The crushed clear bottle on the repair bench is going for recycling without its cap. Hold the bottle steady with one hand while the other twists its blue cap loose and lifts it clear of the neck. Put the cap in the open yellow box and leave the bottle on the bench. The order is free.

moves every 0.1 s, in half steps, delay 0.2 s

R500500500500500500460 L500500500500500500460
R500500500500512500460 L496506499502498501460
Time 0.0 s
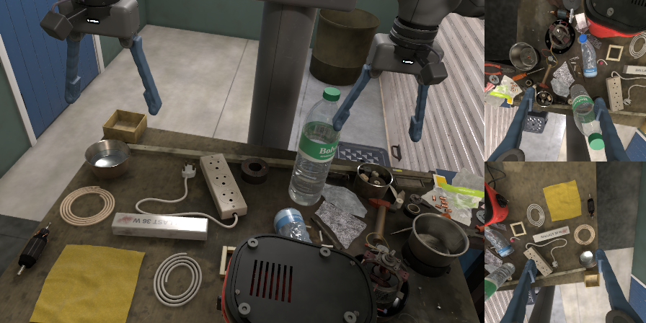C540 R452589387500600500401500512124e410537458 L567596391500600500401500512124e642544425

R500500500500532500460 L491512496503496499460
R500500500500560500500 L478530493507490500460
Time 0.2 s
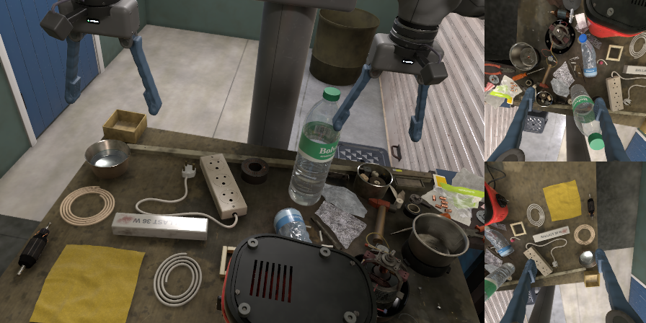C540 R452589387500600500401500514124e410537458 L567597391500600500401500512121e642544425

R500500500500584500460 L464548488512486501480
R500500500500590500466 L451566484516478501500
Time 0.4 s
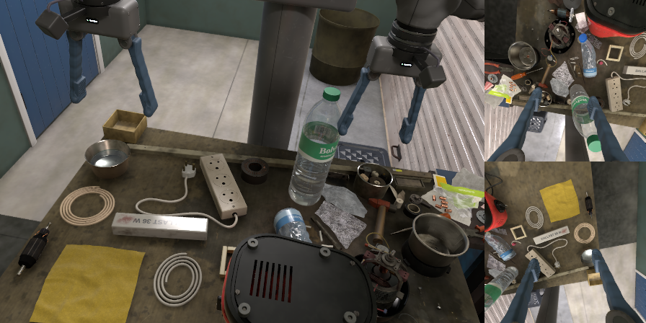C540 R452589387500600500404500529084e410535458 L565599390500600502400500509084e640545424

R500500500500578500500 L440580482519474501500
R503500499503558499500 L433590482519472501500
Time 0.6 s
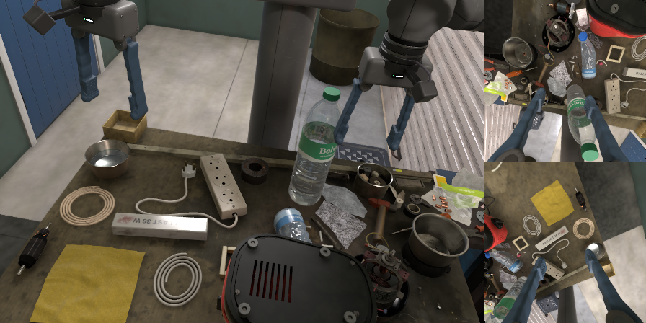C540 R452589387500600500420500560084e410533459 L560606389499600508400499501078e636547422

R508502498506536499500 L432592479518472502500e419558485
R520506499512526496500 L432594479515472503500
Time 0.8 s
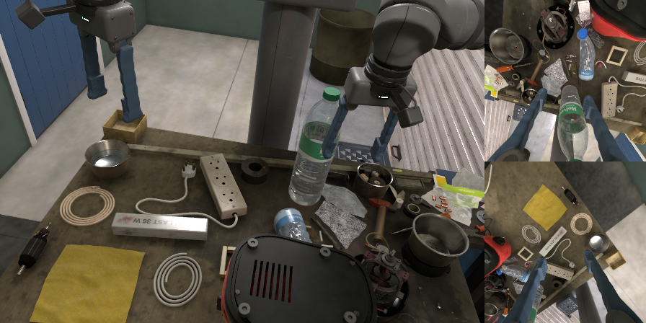C540 R452589387500600500429500570055e410531459 L555612387499599513400500495078e629551420

R528508497518526495500 L434596480513472502500
R531508497518526495500 L436590481511474502500
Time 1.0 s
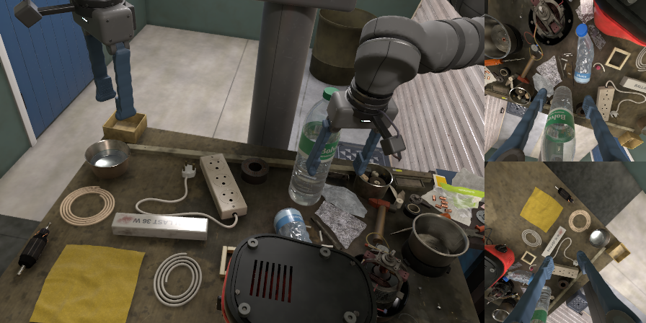C540 R454590387501600503435498576050e412530457 L549620386497598519401500486078e621556419

R529506495515522496500 L442582483508476503500
R520506499509514497500 L454566486505480503500
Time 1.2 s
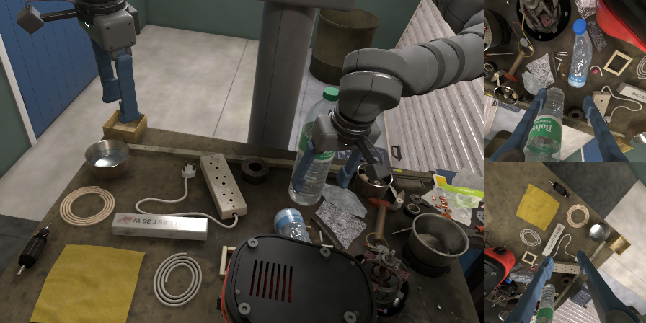C540 R457591387503600509442494581050e415529454 L544628384495597523402500478078e614561419

R510502499507508497500 L469546489503486502500
L483526493
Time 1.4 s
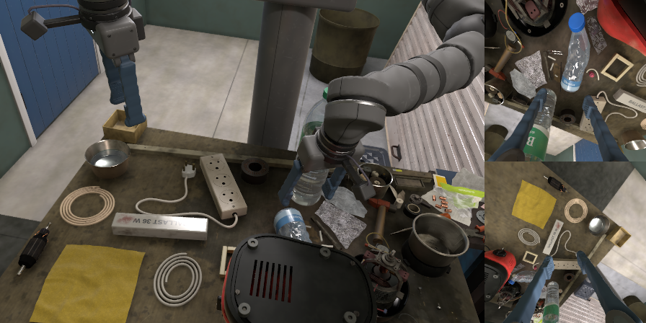C540 R459591387505599513446492584050e417529452 L539635383493597525404501472078e608564419

L492512497
hold
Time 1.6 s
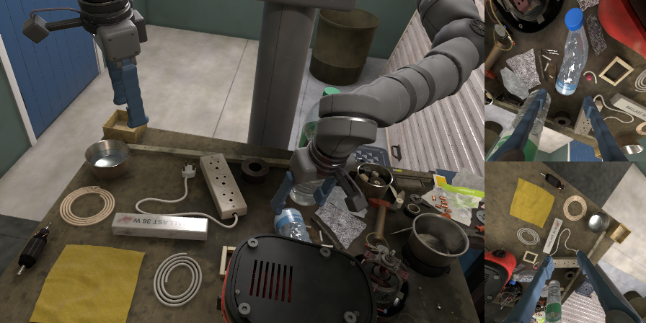C540 R459591387505599514447491585050e417529452 L537638382492596526405501469078e605565420

hold
hold
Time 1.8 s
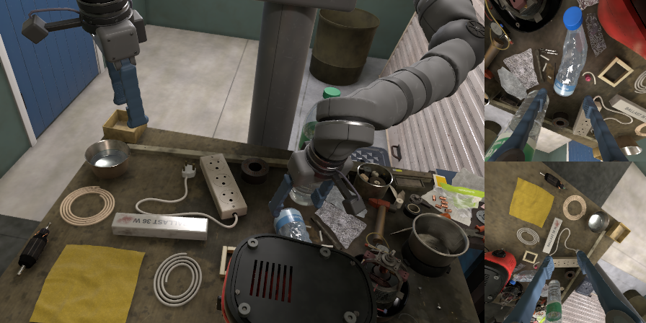C540 R459591387506599514447491585050e417529452 L537638382492596525405500469078e605566420

R500500500501518503500 L499512502
R500500500501538506500 L499528504
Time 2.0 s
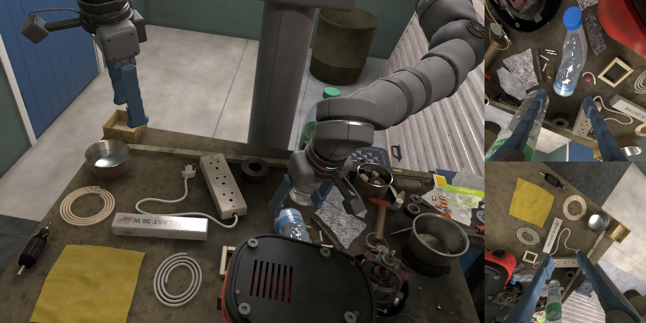C540 R459591387506599514447491585050e417529452 L537638382492596525405500469078e605566420

R500500500502552508500 L499550509498502499500
R500500500503552507500 L499566512
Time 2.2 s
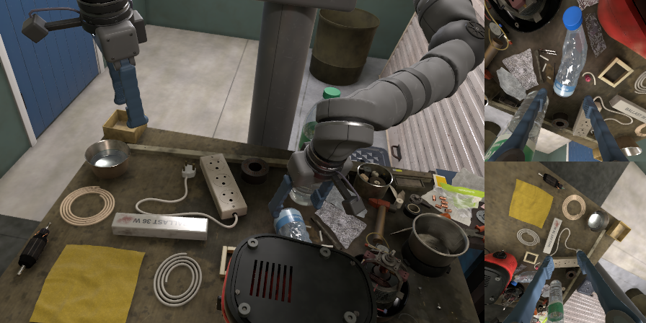C540 R459591387505599514456490589050e417528452 L537640382492596525405500469078e605567420

R500500500502536504500 L498572511498502499500
R498500499501518503500e500502500 L498568511
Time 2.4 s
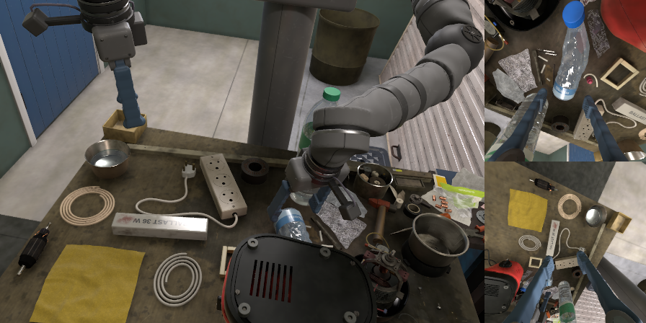C540 R459591387505599514472488595050e417526452 L537646383492597525405500469078e604569421

L497552508
L498536506
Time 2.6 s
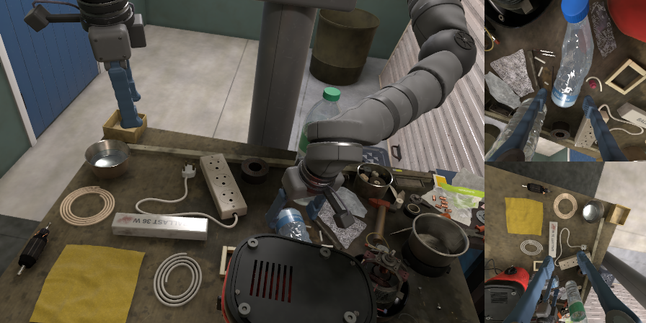C540 R459591386506599514479488597050e417526452 L536652384493597525405501470078e602573423

R500500500500500500500
L499508502
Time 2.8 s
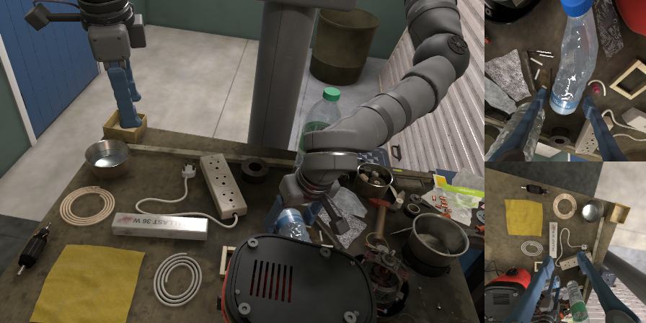C540 R459591386505599514479488597050e417527452 L536656385493597525405501470078e601574424

hold
L500500500500500500471
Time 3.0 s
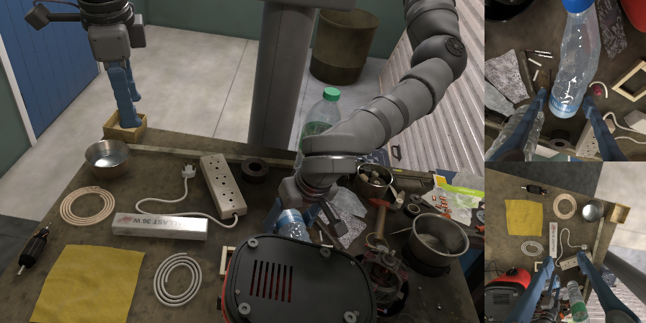C540 R459591386505599514479488597050e417527452 L536657385493597525405501470078e601575424

hold
hold
hold
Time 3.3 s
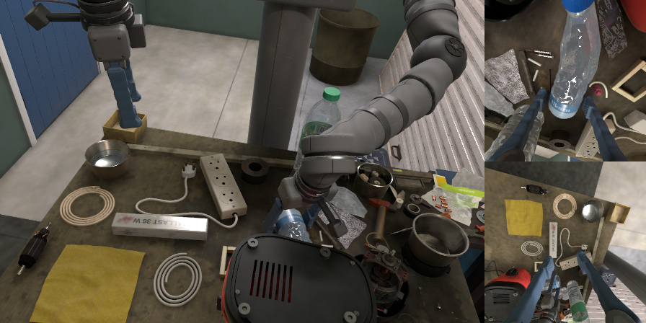C540 R459591386505599514479488597050e417527452 L536657385493597525405501470078e601575424

hold
hold
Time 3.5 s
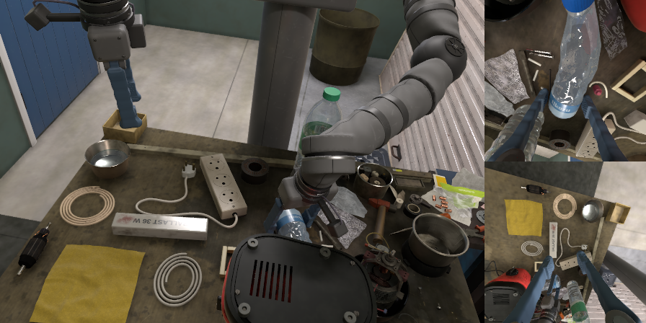C540 R459591386505599514479488597050e417527452 L536657385493597525405501470059e601575424

hold
hold
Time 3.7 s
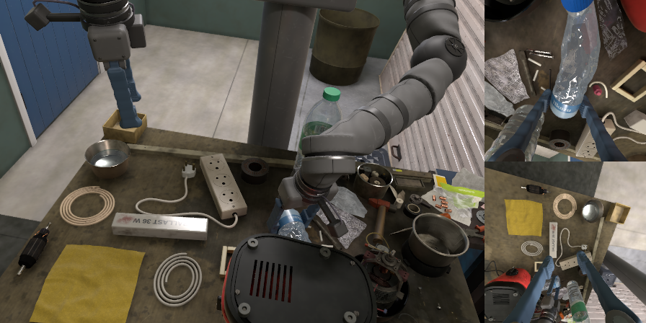C540 R459591386505599514479488597050e417527452 L536657385493597525405501470056e601575424

R508504498498500499500 L499490502500500500492
R518512495497500498500 L498478503499500497500
R536522493494500498500 L491458513496502495500
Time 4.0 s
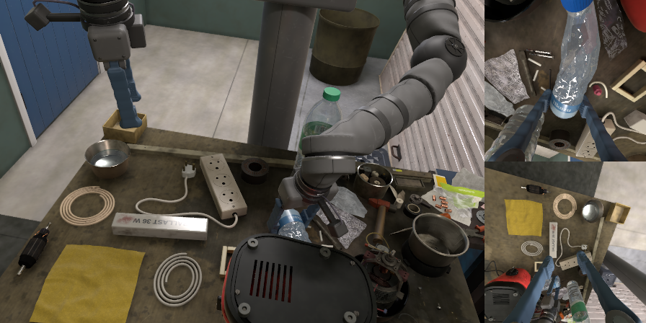C540 R459591386505599514479488597050e417527452 L536657385493597525405501470056e601575424

R551532488492502497500 L480444527494502491500
R565542485491508496500 L466436547488504485500
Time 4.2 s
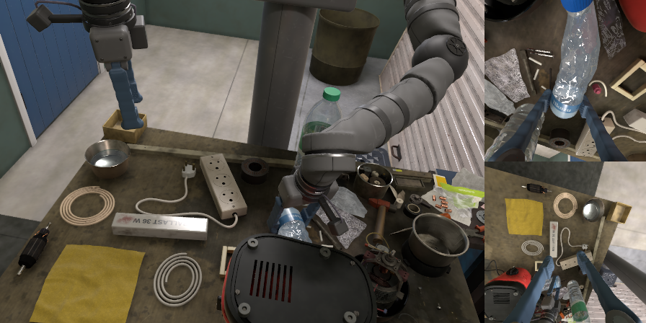C540 R461592386506599512479489597050e418528451 L536654385494597524405501470056e602573423

R572546483489516495500 L455434561483506479500
R571550480489524495500 L446440570481508475500
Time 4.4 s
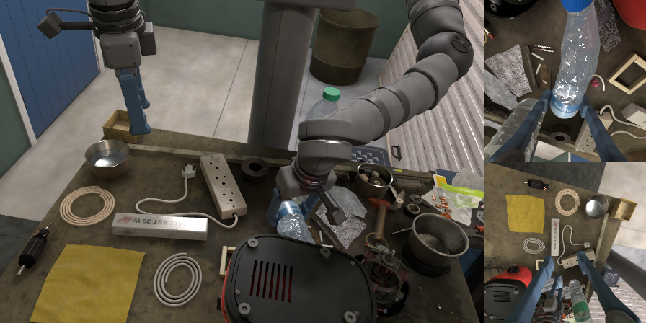C540 R466595385507599510480491598050e419530450 L534649388496598521405503470056e603571422

R570548482492528494500 L442448569480512472500
R562546483493530496500 L442464558482516473500
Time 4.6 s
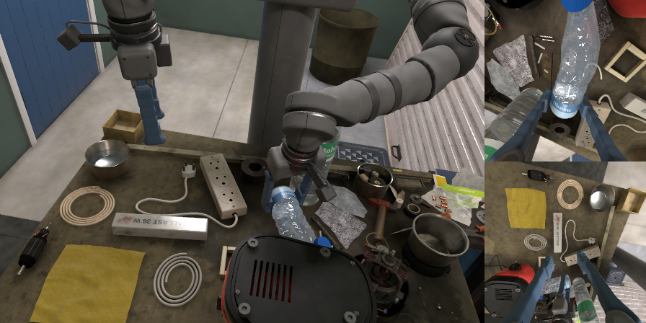C540 R472600383508599507485495599050e421532448 L530643394503599515404507472056e601567420

R553538485493528496500 L445480543483522475500
R540528490495520497500 L447494525484528477500
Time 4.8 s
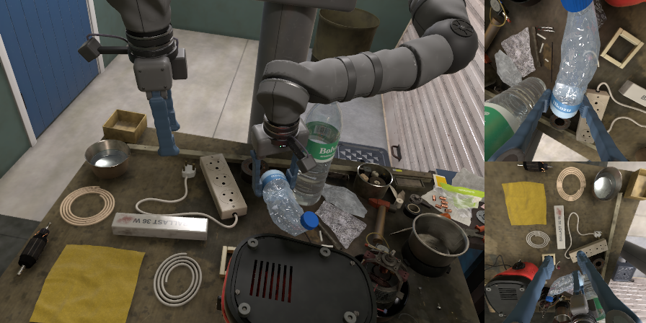C540 R478604381510599504494497600050e423534446 L525639400512599509404514475056e594563419

R526520493497514498500 L448506516486532478500
R512510496 L448512509486534478500e407506520
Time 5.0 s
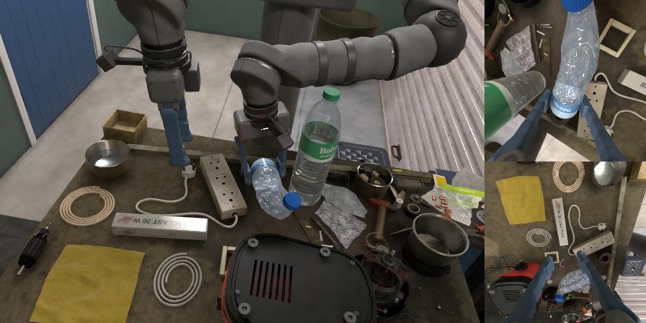C540 R483607380511599501503499600050e425536445 L520638404520598502404520481056e586561419

R506504499 L448516509486534478500
R501500498498500499500 L450516507484536477500
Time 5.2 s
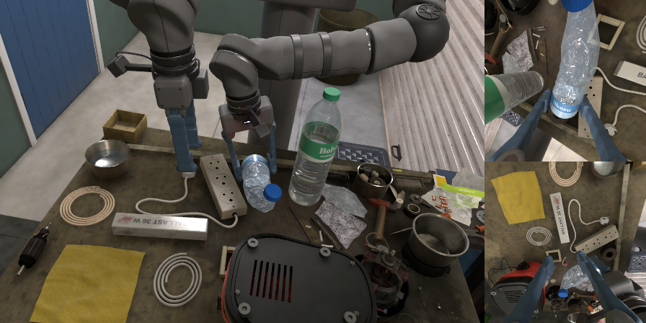C540 R485609380512599500506500600050e426536445 L515638405526596496404526489056e577561420

R500500500 L450514507484534480500
L452512507486532481500
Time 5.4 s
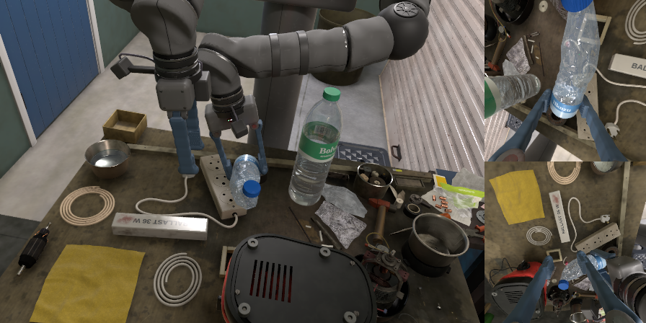C540 R485609379512599499507500600050e426536445 L510640406533593487406534500056e569562423

L458510506487528484500
L468508505489522488500
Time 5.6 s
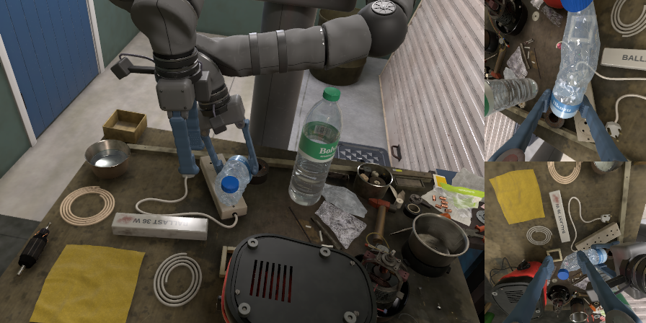C540 R485609379512599499507500600050e425536445 L506641406537591481408538506056e562562426

L479506503493514493500
L490504501498508496500
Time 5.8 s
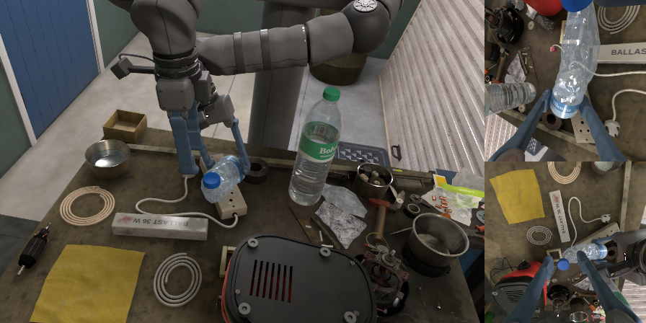C540 R485609379512599499507500600050e425536445 L502642407540588473411544514056e557563429

hold
L500500500
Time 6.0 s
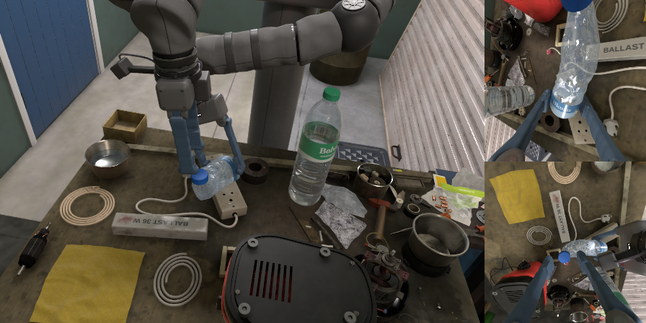C540 R485609379512599499507500600050e425536445 L501642407540587471412546515056e555563430

hold
hold
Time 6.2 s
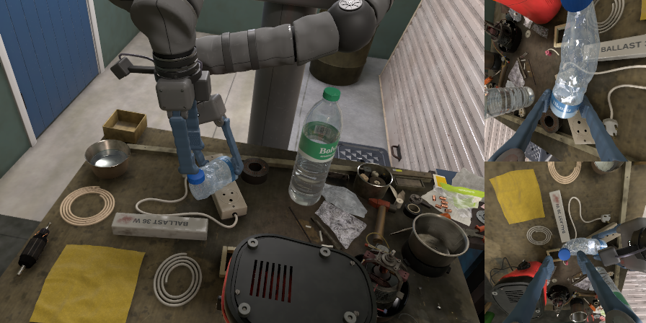C540 R485609379512599499507500600050e425536445 L501642407540587470413546516056e555563431

R503512499
R505526496502500501500
R509544497
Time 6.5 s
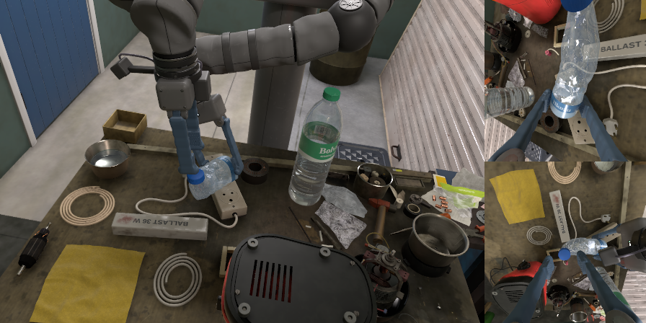C540 R485610379512599499507500600050e425537445 L501642407540587471413546516056e555563431

R509554497
R508550498
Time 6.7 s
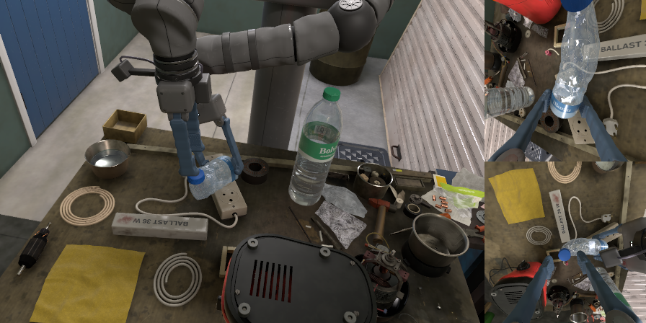C540 R486613379512599500507500600050e427538444 L501642407540587471413546516056e555563430

R506536499499500502500
R503518499
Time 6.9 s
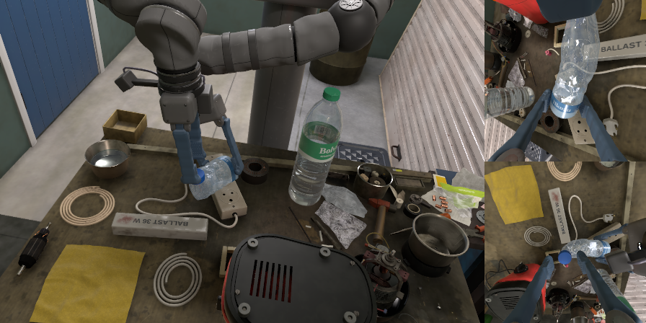C540 R487617379512599500507499600050e428541444 L501642407540587471413546516056e555563430

hold
R500502500
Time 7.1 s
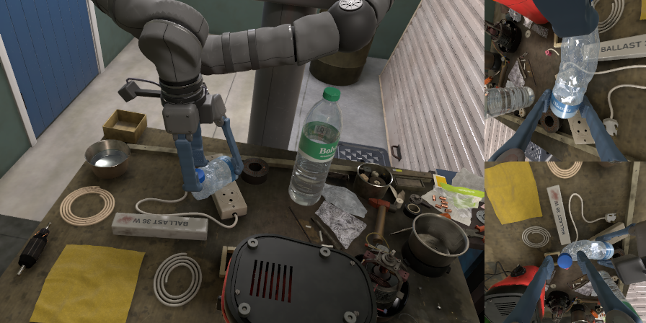C540 R487620379511599500507500600050e428542443 L501642407540587471413546516056e555563430

R500502500500500500469
hold
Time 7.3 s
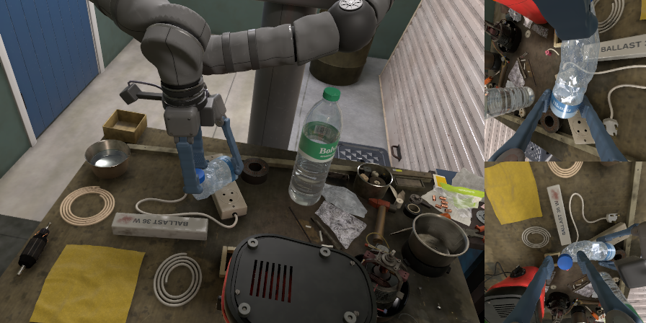C540 R487620379511599499507500600050e428542443 L501642407540587471413546516056e555563430

R500500500
hold
hold
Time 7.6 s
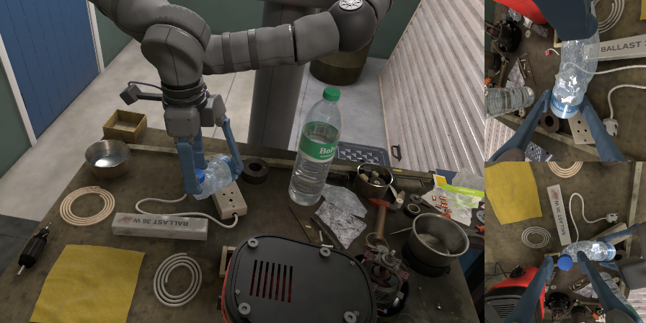C540 R487621379511599499507500600050e428542443 L501642407540587471413546516056e555563430

hold
hold
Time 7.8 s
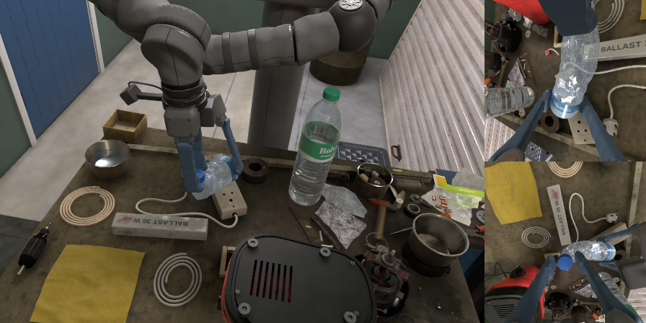C540 R487620379511599499507500600029e428542443 L501642407540587471413546516056e555563430

hold
hold
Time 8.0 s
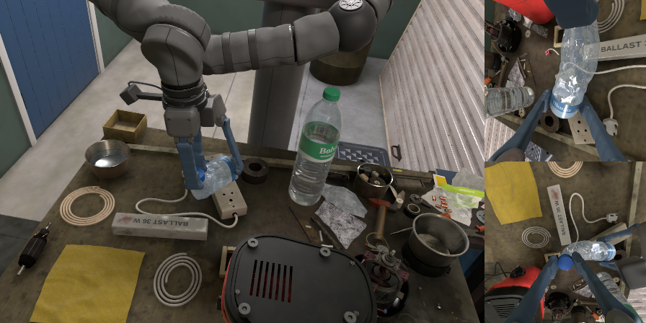C540 R487620379511599499507500600029e428542443 L501642407540587471413546516056e555563430

hold
R500500500498478499500
R500500500496452499500
R500500500490416501500
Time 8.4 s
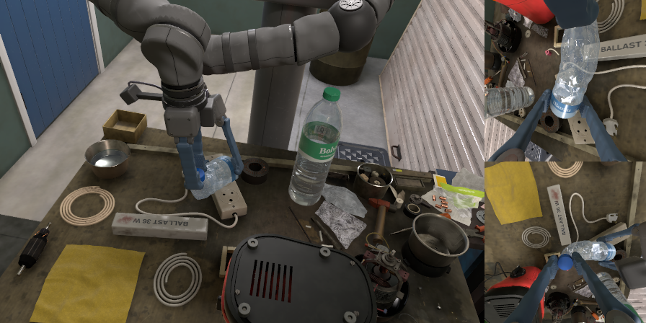C540 R487620379511599499506500600029e428543443 L501642407540587471413546516056e555563430

R500500500487388501500
R500500500486372500500
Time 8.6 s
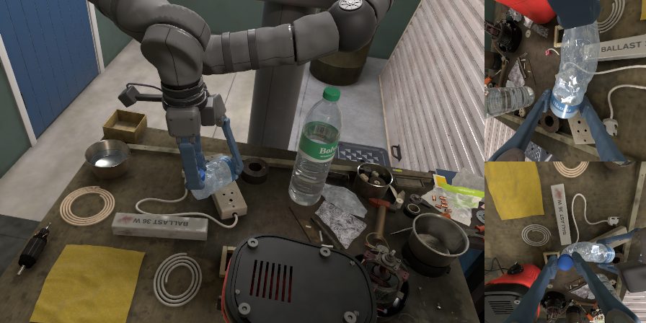C540 R487620379511599499490502599029e428544444 L501642407540587471413546516056e555563431

R500500500486368500500 L500500500
R499500502486366500500
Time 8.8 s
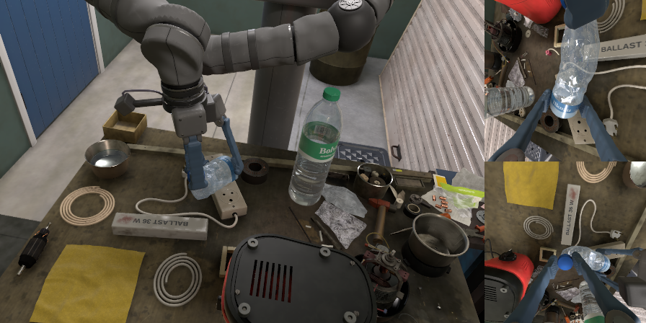C540 R487620379511599499455506589029e428546444 L501642407540587471413546516056e555563430

R499500502486366500500
R500500500486366500500
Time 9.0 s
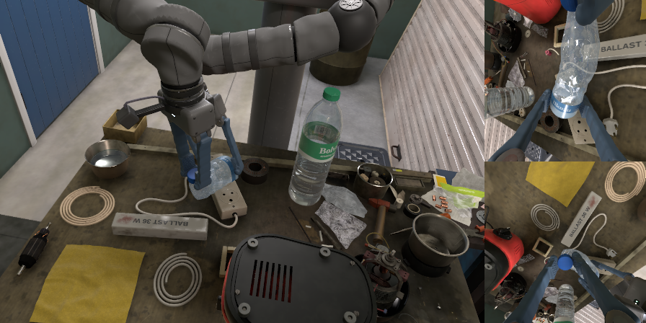C540 R487620379511599499424509564029e428549445 L501642407540587471413546516056e555563431

R500500500484366502500
R500500500484368502500
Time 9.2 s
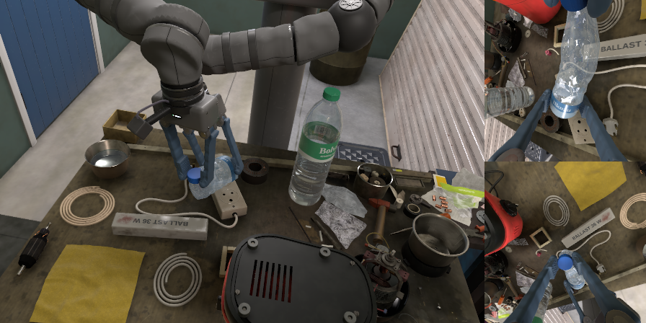C540 R487620379512599499402512517029e428551445 L501642407540587471413546516056e555563431

R500500500484368502500
R500500500487366501500
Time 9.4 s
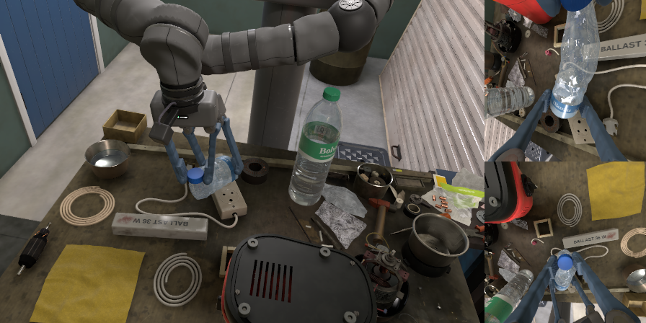C540 R487620379512599499402511487029e429553445 L501642407540587471413546516056e555563431

R500500500487366501500
R500500500484366502500
